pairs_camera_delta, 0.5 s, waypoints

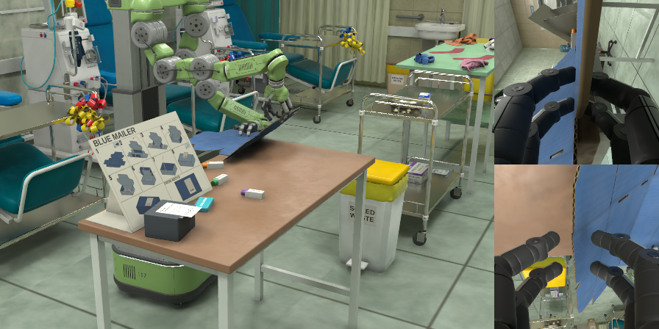R 120 -191 2532, 5 78 63, -90 -24 37, 31, tips 19 -24 146, 18 23 146, -18 22 147, -18 -24 146. L -12 -126 2847, -29 31 -91, -1 95 32, 0, tips 18 6 146, 18 -6 145, -18 -7 145, -18 6 145. Base. Camera 794, 0 -95 -32

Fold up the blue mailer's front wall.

R: position x=-11 y=+19 z=+29 rotation rx=+0.5 ry=-0.1 rz=+0.1 grip=-16 thumb thumb_x=+0 thumb_y=+8 thumb_z=+0 index index_x=+0 index_y=-9 index_z=+0 middle middle_x=+0 middle_y=-9 middle_z=+0 ring ring_x=+0 ring_y=+7 ring_z=+0 | L: position x=+0 y=+0 z=+0 rotation rx=-0.1 ry=+0.0 rz=+0.0 thumb thumb_x=+0 thumb_y=-26 thumb_z=-16 index index_x=+0 index_y=+33 index_z=-23 middle middle_x=+0 middle_y=+35 middle_z=-25 ring ring_x=+0 ring_y=-34 ring_z=-24 | base forward=+0 left=+0 turn_left=+0.0
